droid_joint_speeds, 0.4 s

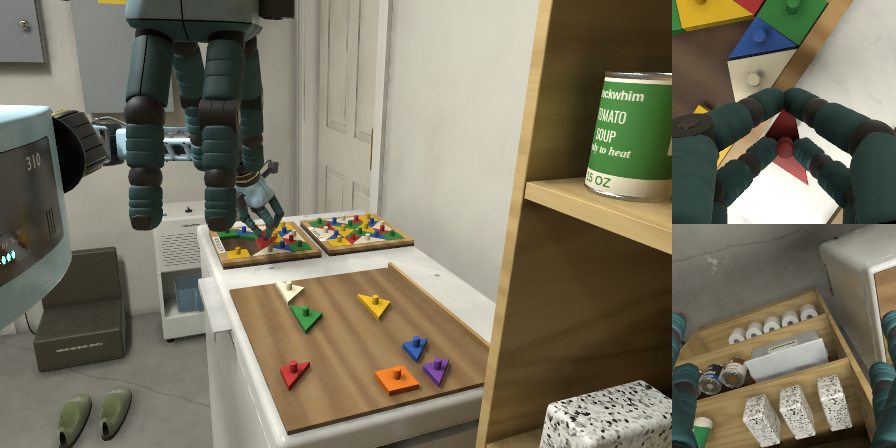R joints -17 137 46 90 136 -106 -57, 405 -266 399, 0 0 -100, 0 100 0, 112, tips 19 -66 131, 19 66 131, -19 66 131, -19 -66 131. L joints 116 112 -116 130 -121 87 -17, 359 496 94, 26 32 -91, 80 -59 2, 0, tips 19 6 131, 19 -7 130, -19 -11 132, -19 13 132. Torso joints 681. Base. Camera 474 -575 473, 4 95 -32, 100 -3 2

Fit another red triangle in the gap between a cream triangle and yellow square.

[0.00, 0.00, 0.00, 0.00, 0.00, 0.01, 0.00, 0.00, 0.000, 0.000, 0.000, 0.000, 0.000, 0.000, 0.000, 0.000, 0.000, 0.000, 0.000, 0.000, -0.04, 0.21, 0.00, -0.20, -0.03, -0.20, -0.35, 1.00, 0.000, 0.000, 0.000, 0.000, 0.000, 0.000, 0.000, 0.000, 0.000, 0.000, 0.000, 0.000, 0.002, 0.000, 0.000, 0.000]
